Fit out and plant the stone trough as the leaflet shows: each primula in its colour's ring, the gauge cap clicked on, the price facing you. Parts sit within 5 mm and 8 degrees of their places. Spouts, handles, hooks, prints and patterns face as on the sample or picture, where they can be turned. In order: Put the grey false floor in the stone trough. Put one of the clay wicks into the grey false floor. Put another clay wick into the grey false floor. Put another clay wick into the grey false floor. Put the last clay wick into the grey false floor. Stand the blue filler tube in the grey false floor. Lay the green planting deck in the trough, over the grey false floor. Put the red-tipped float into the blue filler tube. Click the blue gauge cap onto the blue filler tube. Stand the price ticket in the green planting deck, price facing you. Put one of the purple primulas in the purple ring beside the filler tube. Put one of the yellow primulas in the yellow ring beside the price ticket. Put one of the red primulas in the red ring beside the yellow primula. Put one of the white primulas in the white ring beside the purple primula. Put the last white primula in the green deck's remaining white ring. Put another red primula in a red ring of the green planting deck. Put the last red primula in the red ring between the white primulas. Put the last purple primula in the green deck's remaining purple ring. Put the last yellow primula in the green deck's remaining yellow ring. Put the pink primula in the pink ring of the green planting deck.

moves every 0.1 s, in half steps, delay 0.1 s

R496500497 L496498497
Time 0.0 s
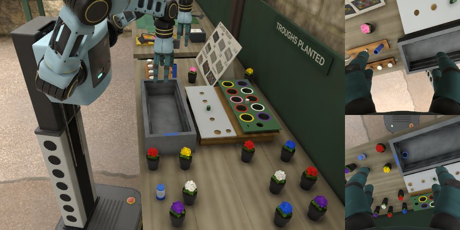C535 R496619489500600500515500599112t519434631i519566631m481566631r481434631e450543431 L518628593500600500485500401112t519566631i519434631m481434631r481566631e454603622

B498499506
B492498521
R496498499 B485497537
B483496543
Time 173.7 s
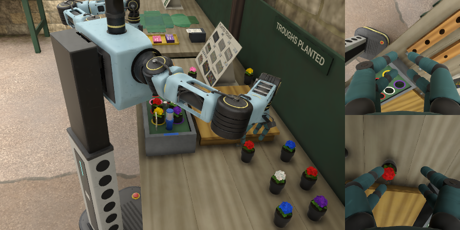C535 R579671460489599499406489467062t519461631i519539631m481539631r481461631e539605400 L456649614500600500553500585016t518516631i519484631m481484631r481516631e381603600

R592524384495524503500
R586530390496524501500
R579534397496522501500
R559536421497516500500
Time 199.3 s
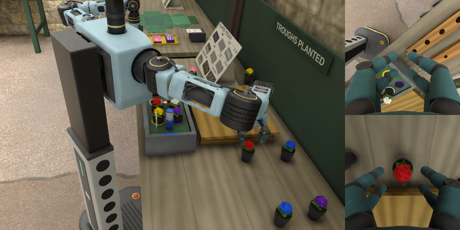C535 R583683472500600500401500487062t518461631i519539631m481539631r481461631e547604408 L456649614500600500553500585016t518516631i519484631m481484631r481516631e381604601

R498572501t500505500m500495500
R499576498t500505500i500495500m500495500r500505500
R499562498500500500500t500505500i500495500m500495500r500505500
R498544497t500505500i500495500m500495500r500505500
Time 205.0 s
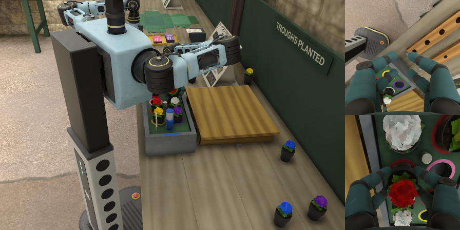C535 R505681545502600499401501487035t519474631i519526631m481526631r481474631e551599490 L456649614500600500553500585016t518516631i519484631m481484631r481516631e381604601

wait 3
Rt500504499i500493498m500493498r500506498
Rt500499500i500499500m500499500r500499500
Rt500498500i500502500m500502500r500498500
Rt500496500i500504500m500504500r500496500
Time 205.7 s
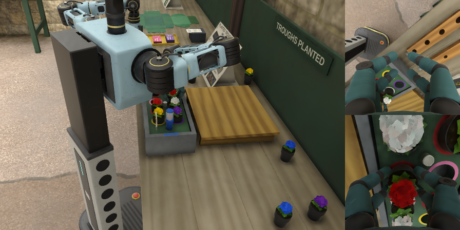C535 R505682545502600499401502487039t519472631i519527631m481527631r481472631e551600490 L456649614500600500553500585016t518516631i519484631m481484631r481516631e381604601

Rt500490500i500511500m500511500r500490500
Rt500488500i500513500m500513500r500487500
Rt500492500i500509500m500509500r500491500
Ri500504500m500504500r500496500
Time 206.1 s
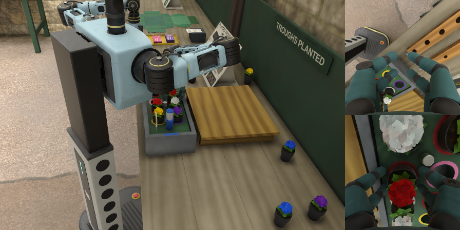C535 R505682545502600499401502487061t519461631i519539631m481539631r481462631e551600490 L456649614500600500553500585016t518516631i519484631m481484631r481516631e381604601

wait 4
R500492497
R500482497
R499462498
R499436498
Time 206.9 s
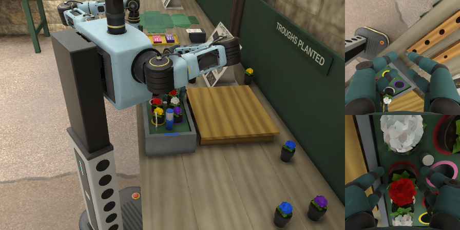C535 R505680545502600499401501487062t519461631i519539631m481539631r481461631e551599489 L456649614500600500553500585016t518516631i519484631m481484631r481516631e381604601

R506414491
R519402474500496500500
R539412451499492498500
R563438423499488498500
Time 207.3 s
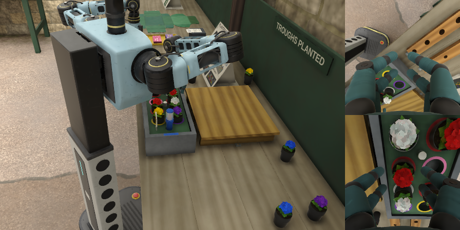C535 R507667543502600500401502486062t519461631i519539631m481539631r481461631e553592483 L456649614500600499553501585016t518516631i519484631m481484631r481516631e381604601

R582466401499484498500e542474379
R592488388498484497500
R596500383498482497500
R596506383498482497500
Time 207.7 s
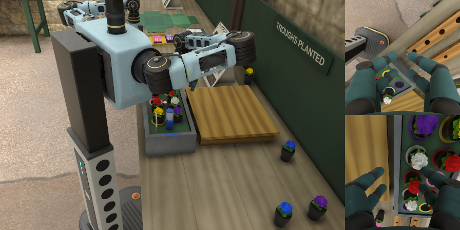C535 R520661528503600500402503479062t519461631i519539631m481539631r481461631e560589462 L456649614500600499553500585016t518516631i519484631m481484631r481516631e381603600

R596510383498482497500
R595512381498482497500
R595514381498482494500
R595514381498482494500
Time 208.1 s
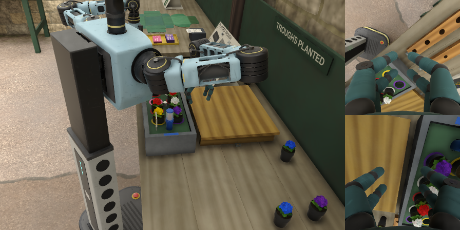C535 R536663510504600500405504469062t519461631i519539631m481539631r481461631e560592436 L456649614500600499553501585016t518516631i519484631m481484631r481516631e381603600

R596514383497482495500
R596514383497482495500
R598514382497482495500
R596516380497482495500
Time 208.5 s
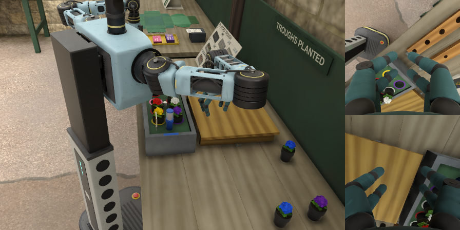C535 R551665492506600501409506459062t519461631i519539631m481539631r481461631e551599413 L456649614500600499553500585016t518516631i519484631m481484631r481516631e381603600

R596516380497482495500
R596516380497482495500
R598514382497482495500
R596514380497482495500e434528449
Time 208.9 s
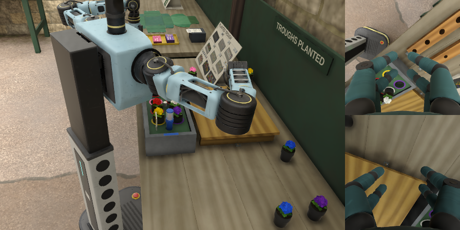C535 R567667474508600501413507450062t519461631i519539631m481539631r481461631e538605399 L456649614500600500553500585016t518516631i519484631m481484631r481516631e381603601

R596514380497482495500e445528461
R595514381497480495500e455526471
R596514383497480495500
R596514383497482495500
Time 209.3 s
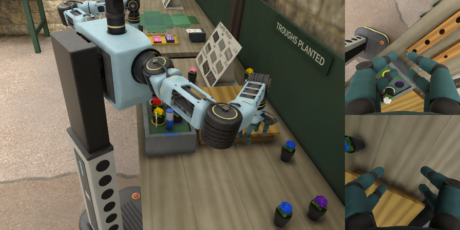C535 R583669455510600501419508442062t519461631i519539631m481539631r481461631e531609394 L456649614500600500553500585016t518516631i519484631m481484631r481516631e381603601

R596516380497482495500
R596514380497482495500
R596514380495482493500
R598514382495482493500
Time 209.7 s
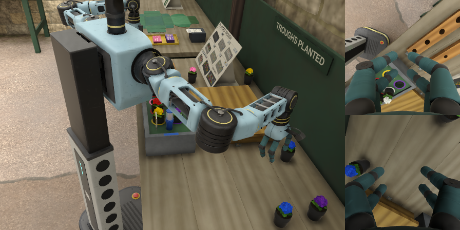C535 R599671437511599501426509434062t519461631i519539631m481539631r481461631e530609393 L456649614500600500553500585016t518516631i519484631m481484631r481516631e381603601

R596518383495482493500
R596520383495482493500
R593524385495482493500
R589530390495484493500
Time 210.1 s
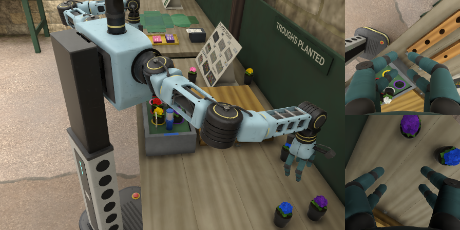C535 R614674419513599501433510426062t519461631i519539631m481539631r481461631e536606397 L456649614500600500553500585016t518516631i519484631m481484631r481516631e381603601

R575532408495486493500
R555534432
R533528457497494495500
hold
